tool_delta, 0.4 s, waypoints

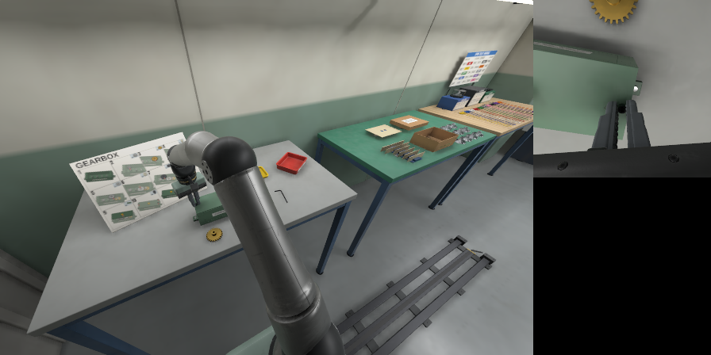R -292 556 537, 0 100 0, -75 0 -67, 9. Base. Camera 650, 0 62 78, 100 0 0

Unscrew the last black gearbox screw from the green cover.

R501501500500500390491
